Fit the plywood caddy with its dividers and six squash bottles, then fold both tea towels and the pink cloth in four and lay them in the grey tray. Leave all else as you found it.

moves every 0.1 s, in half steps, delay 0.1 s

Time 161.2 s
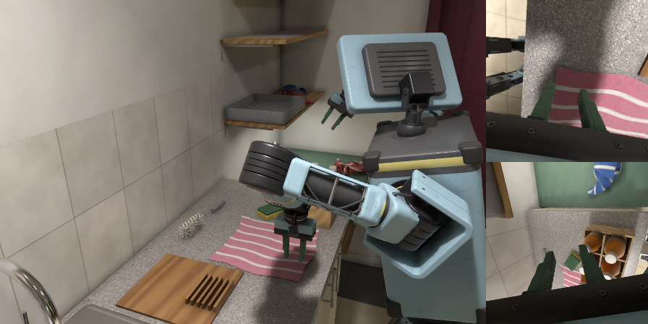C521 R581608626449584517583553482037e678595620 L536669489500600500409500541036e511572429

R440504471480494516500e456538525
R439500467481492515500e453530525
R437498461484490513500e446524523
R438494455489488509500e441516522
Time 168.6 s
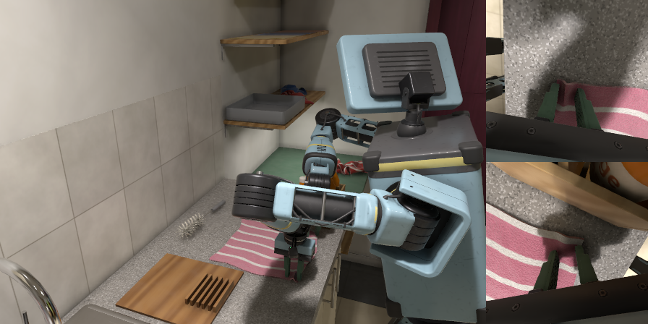C521 R559685549497598517598500518026e581599606 L536686490499600500409499541026e506589432

R494504499 L494504502
R494504499502500499496 L496504501500500500495
L496504501
R496502501499500498496 L496504501500500500496
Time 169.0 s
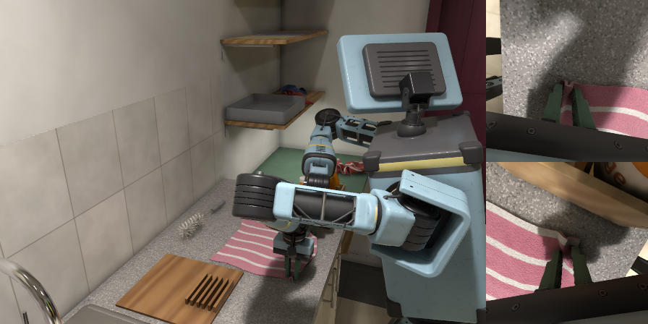C521 R558685549497598517598500518016e580599605 L535686490500600500409500541016e506590432

R494504499 L494504502
R494504499500500500494 L494504502500500500494
R494502499 L491504502
R494504499 L493502501
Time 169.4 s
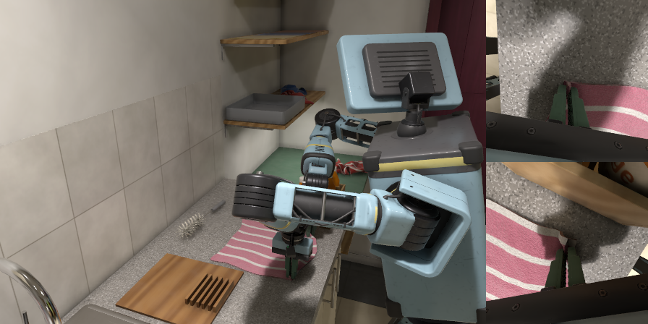C521 R557685548497599517598500518005e580600605 L534686491500600500409500541005e506590431

R496504501
L496504501
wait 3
R497504503
hold
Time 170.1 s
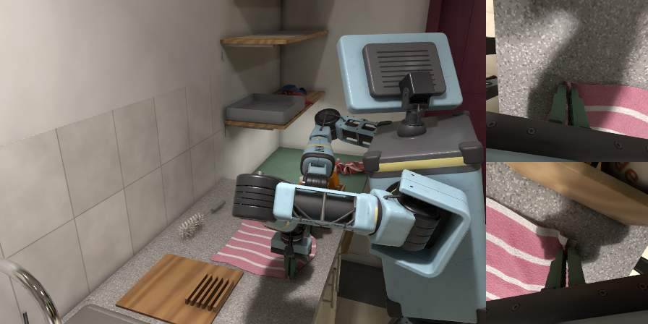C521 R556685548497599517598500518005e580600605 L534686491500600500409500541005e506590431

hold
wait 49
R495494504 L494496502
R491486505e503484500 L493488504
R487474506e504476502 L488480504
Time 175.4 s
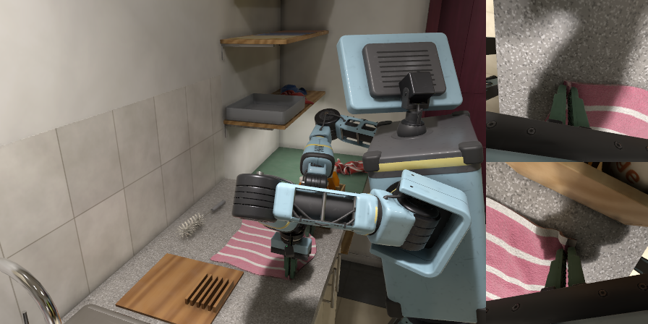C521 R555685549497599517598500518005e580598605 L533685491500600500409500541005e506589431

R485466507499500498500e509474505 L488472504
R479464509497502500500 L485470507
R473460511497504500500 L481466508
R473466511499506498500 L481470508
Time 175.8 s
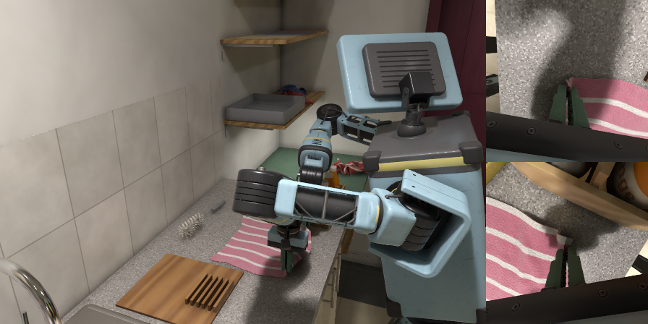C521 R551677550497599516598500517005e582593606 L530679493499600500409499541005e507585429

R469466512497510500500 L476470509
R469468515497510500500 L475472510
R469468515497510500500 L475472510
R469474515497512500500 L473474511
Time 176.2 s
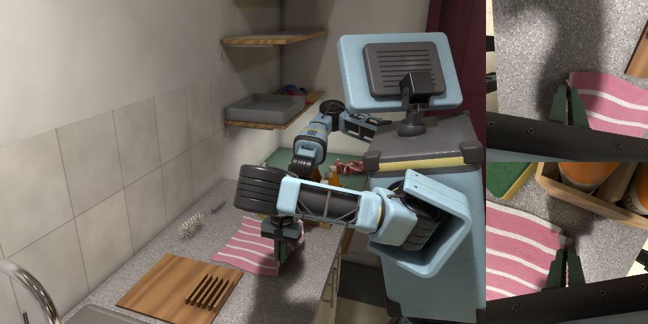C521 R545670553498599514599500511005e584590607 L525673495500600500409499541005e508582427

R467478514497514500500 L473476511
R467482514497516500500 L470478511
R467486514497516500500e497492497 L469478512
R470488514497518500500 L469482512e502490506
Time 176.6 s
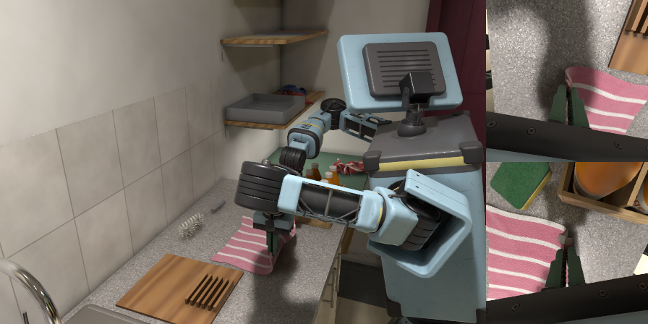C521 R538665556500599511600500500005e584589607 L519667497500600500409500541005e508581427

R470488514497518500500 L467484514
R470488514498516501500 L466484515
R469492512497516500500 L466488512
R469494512497516500500 L465490513
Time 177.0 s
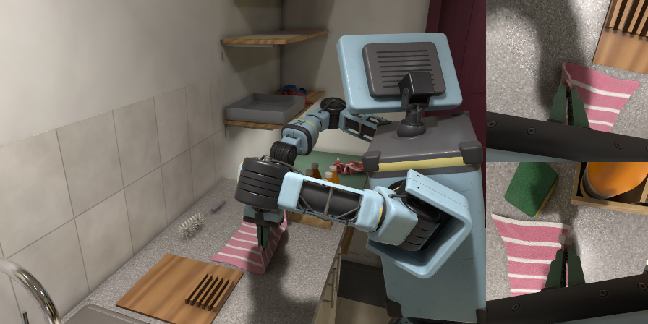C521 R532663559501600509599500488005e583589606 L512664501500600500409500541005e508580429

R470498514498516501500 L463494515
R470504514498516501500 L465498513
R470508514497518500500 L465504513
R469510512497518500500 L465508513
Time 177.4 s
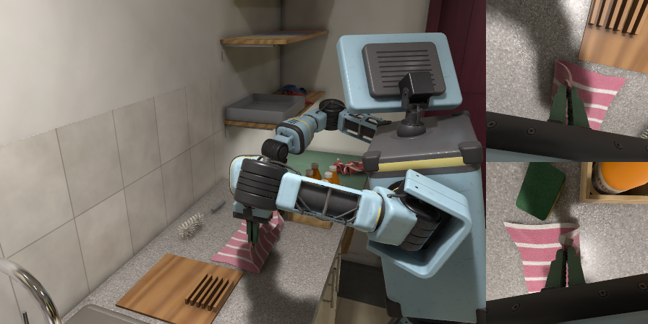C521 R525663562502600507597500475005e581591605 L504663504500600500409500541005e508582431

R470510511498516501500 L465510513
R473510511498514501500 L469508512
R478508511498512501500 L475508510
R484506508498510501500 L481506508
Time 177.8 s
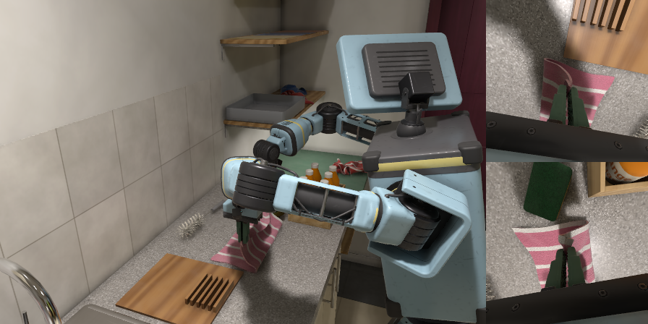C521 R519665565502600505593499464005e579593603 L497665507500600500409500541005e507585434

R491504505 L487504506
R497502503
R498500501500502500500
hold
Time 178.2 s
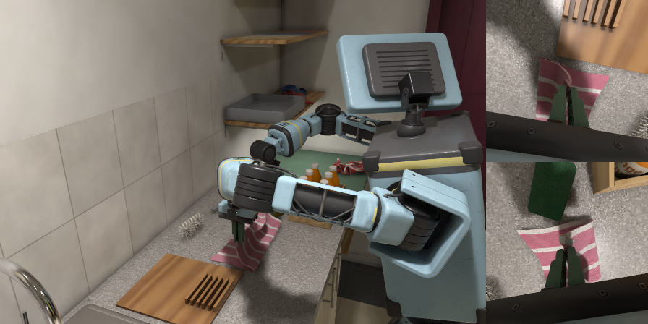C521 R517665566502600504592500461005e579594603 L495666508500600500409500541005e507585435

hold
hold
hold
hold
R501500502e499494498
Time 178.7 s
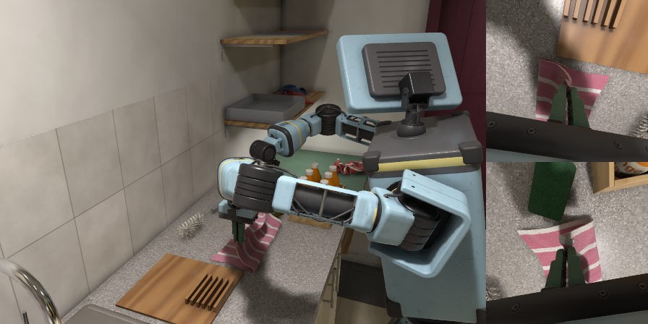C521 R517665566502600504592500461005e579594603 L495666508499600500409500541005e507585435

Re500492500 Le501494502
hold
hold
hold
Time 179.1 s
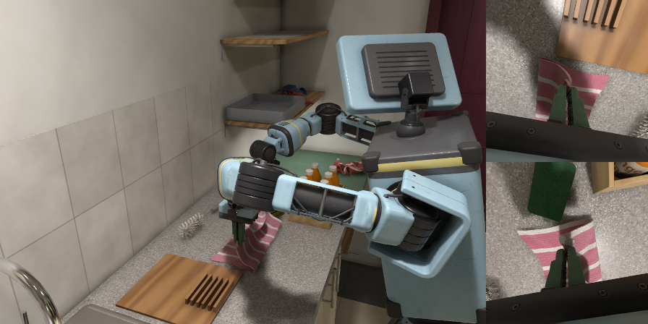C521 R517665566502600504592500461005e579593603 L495666508500600500409500541005e507585435

hold
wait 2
R497504503500502500500 L496504501
R491508505500506500500 L491510502
R485512507498508501500 L488514504
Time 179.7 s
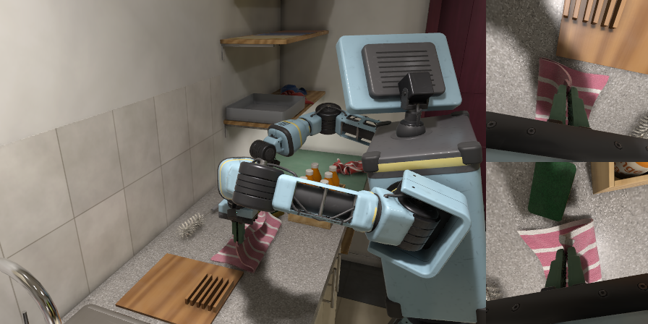C521 R516666566502600504592500460005e578594603 L495666508499600500409499541005e507585436

R482516510498510501500 L484516505
R480518511498512501500 L482520507
R479518509498514501500 L482522507
R478518511498514501500 L481520508
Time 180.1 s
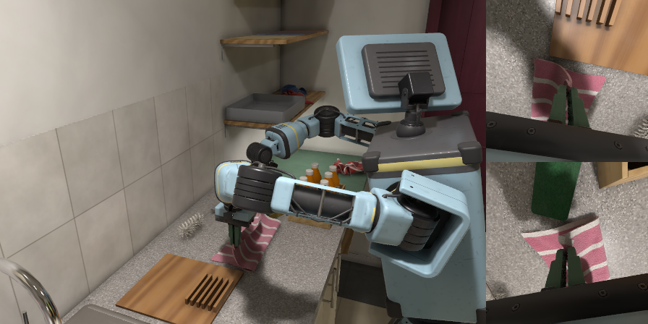C521 R512669568501600502588500452005e577597602 L491670509500600500409500541005e506589438

R479518509498514501500 L481520508
R479518509498514501500 L481520508
R478518511498514501500 L482522507
R478522511498514501500 L482522507
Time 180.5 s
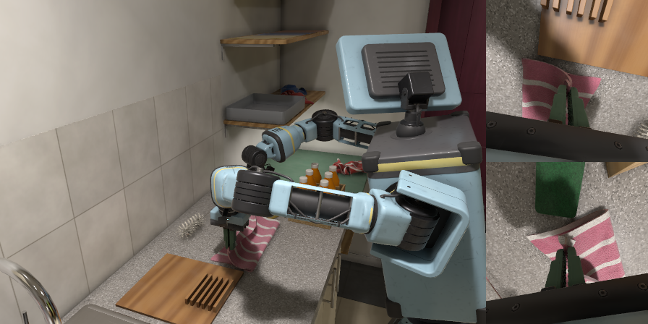C521 R508673570501600501583500444005e575600600 L487674511500600500409500541005e506592441

R478522511498514501500 L482524507
R478526511501510502500 L484524508
R479528509501506502500 L485524507
R484528508 L487522503
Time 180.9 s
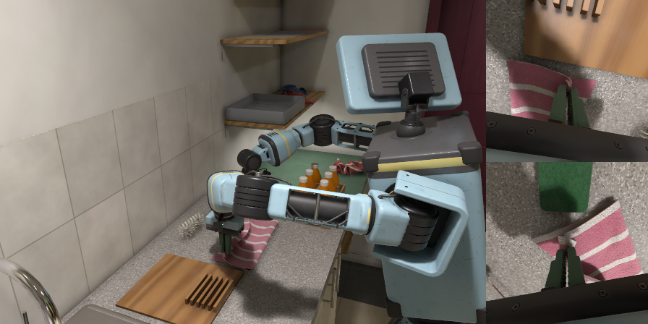C521 R503678572500600500578500437005e572605597 L484679513500600500409500541005e506597444

R488524507 L490518503
R491518505500500500500 L493512504
R493512504 L494508502
L497504500
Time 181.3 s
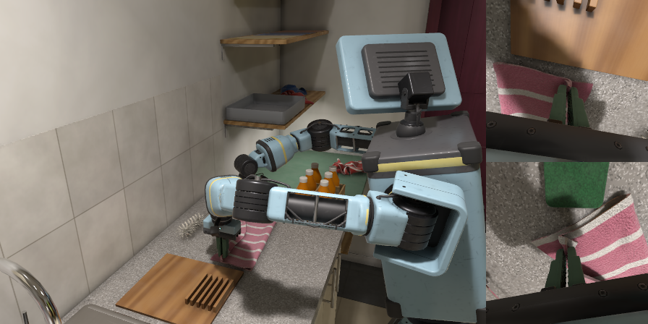C521 R500683573500600500577500436005e571608595 L482683514500600500409500541005e506599446

R498502501 L499502498
hold
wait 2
R497500503500500500511 L496500501500500500511
R493500504500500500523 L491500502500500500523
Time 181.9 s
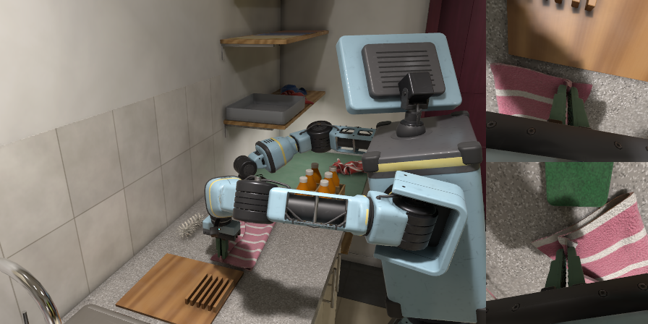C521 R500683574500600500577500436005e571608594 L482683514500600500409500541005e506599446

R491500505 L491500505
R490500503500500500512e493496488 L491500505500500500512
R490500503 L491498505
R488498504 L489498506
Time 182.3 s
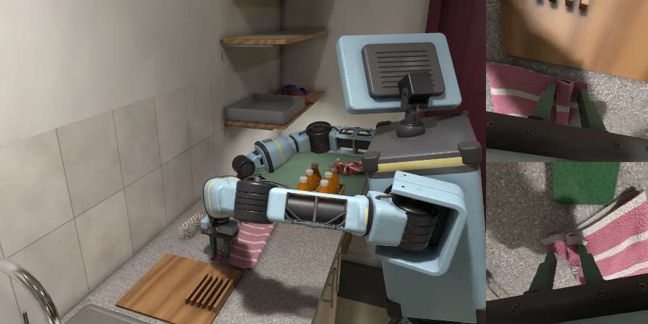C521 R498683575500600500577500436036e569608592 L479683515500600500409500541036e506600447

R487496506 L488496507
R484490505 L485490507
R482484507 L484484508
R485480507 L484478508
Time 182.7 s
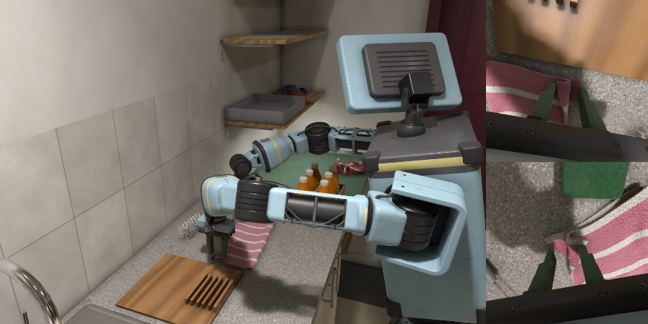C521 R495681576500600500577500436036e568608589 L477682516500600500409500541036e506600450

R488468504 L487468506
R493456504 L493456504
R500442500 L503444497
R512436496 L513436494e503454485
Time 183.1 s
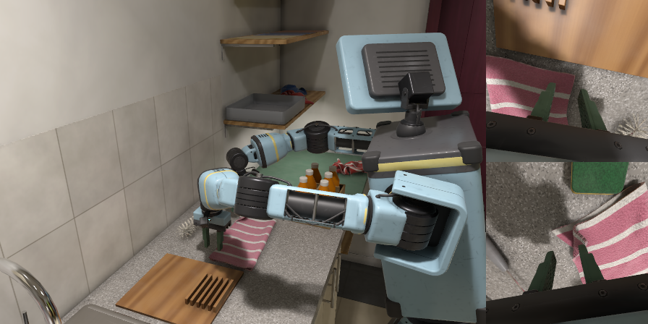C521 R492674577500600500577500436036e567604589 L474674517500600500409500541036e507596449

R521436491 L521436491
R527442489 L527442489
R525458490e516466520 L525458490
R519472492 L519472492
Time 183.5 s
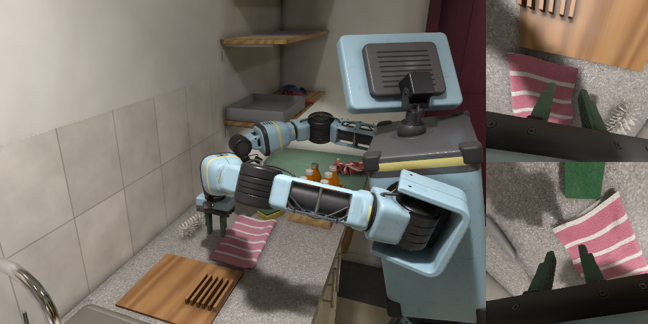C521 R497661575500600500577500436036e571596594 L479661515499600500409499541036e507587444

R512486496 L512486496
R504496499
hold
hold
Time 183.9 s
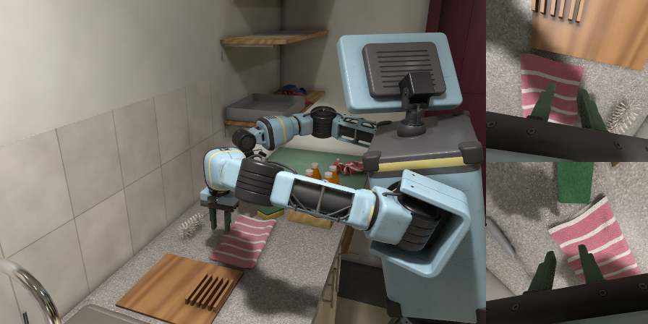C521 R499658574500600500577500436036e572594595 L481658514499600500409500541036e507586443

hold
R505494503500496500500 L502500499500506500500
R513488507502490499500 L503502500500512500500
R520480512502484499500 L504504499500520500500
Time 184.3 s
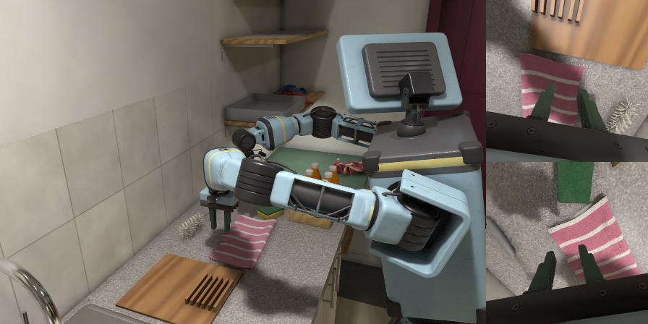C521 R500657575500600500578500438036e573594596 L481658514500600500410500544036e507586443

R524476514503480500500 L504506499503526500500
R527474517504478499500 L505506496503530500500
R530472517503476497500 L506506498501532502503
R531470519503476497500 L506506498501532502500
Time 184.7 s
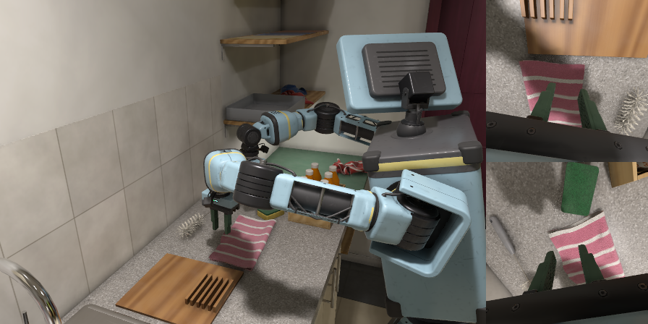C521 R505652577501600502587501450036e578590601 L482659514499600502421499561036e507587441

R531470519503476497500 L506506498503532500500
R531470519503476497500 L506506498503532500500
R531470516503476497500 L506506498501532502500
R530470517504476499500e528476518 L506506498501532502500
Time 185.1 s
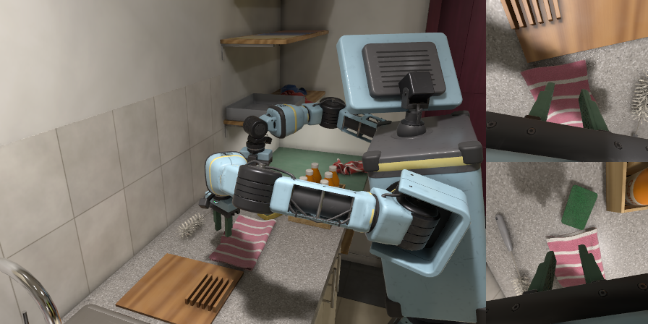C521 R512646581501600505594500467036e584587606 L483661513499600504437497578039e506588439

R531470519504476499500 L506506498503534500500
R532470518503476497500 L506506498502532499500
R534472519503474497500 L506506498500532500503
R536472525504476499500 L506506498501532502500e501498494
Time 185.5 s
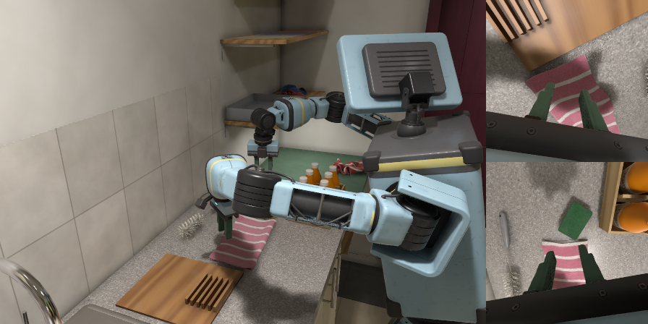C521 R519639585501600508599500485036e590582610 L485662513500600505458496591040e506590437

R542472530503476500500 L506506498503532500500
R548472533504476502500 L506504498503532500500
R552476535506476501500 L509506498501532502500
R553476537506476501500 L506504498501532502500
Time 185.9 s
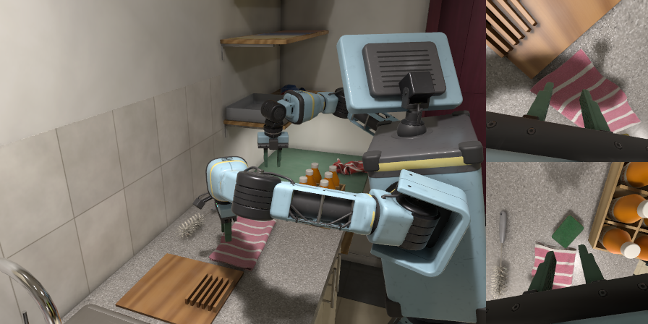C521 R529633591498599511600501504036e601581617 L486663512501600507482494598042e506591435

R553476537506476501500 L506506498501532502500
R554476538507476502500e561492525 L506506498503532500500
R553474537507476502500 L507506496503534500500
R553476537506478501500 L507506496501534502500
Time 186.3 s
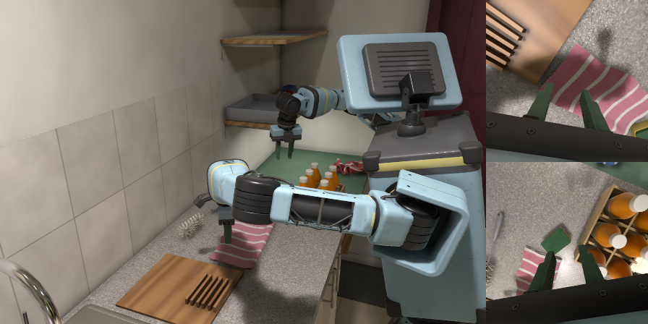C521 R540628599494599515598502522036e615580623 L487664512502600508506492599042e505593434

R553474537506478501500 L506506498501532502503
R553476537507476499500 L506506498502532499500
R553476537507476499500 L506510498502530499500
R553476537506476501500 L506530498501524502500
